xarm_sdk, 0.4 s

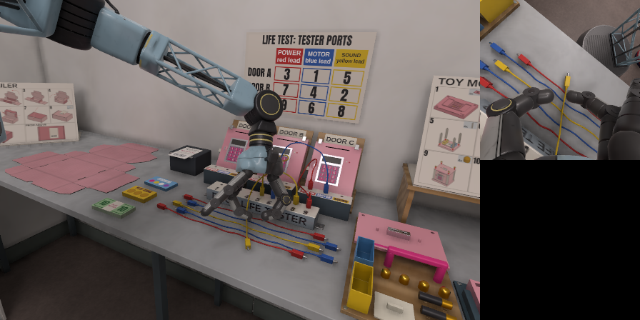R 579 335 53, -17 -49 -86, -98 13 12, 20, tips 0 -22 158, 30 124 157, 0 21 160, -30 122 160. Base. Camera 375 -188 402, 27 90 -34, 96 -27 5
arm.set_servo_cartesian([579.0, 334.5, 53.5, 172.2, -30.0, -93.5])
arm.set_gripper_position(110)
arm.move_thumb(0.0, -22.4, 157.6)
arm.move_index(30.3, 124.4, 157.3)
arm.move_middle(0.0, 20.5, 160.0)
arm.move_ring(-30.3, 121.9, 159.5)
base.move(0.0, 0.0, 0.0)

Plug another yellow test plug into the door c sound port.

arm.set_servo_cartesian([557.4, 326.9, 36.4, 170.8, -40.9, -95.9])
arm.set_gripper_position(108)
arm.move_thumb(0.0, -22.8, 158.2)
arm.move_index(30.3, 124.3, 157.4)
arm.move_middle(0.0, 20.5, 160.6)
arm.move_ring(-30.3, 125.3, 155.6)
base.move(-0.1, 0.0, 0.0)
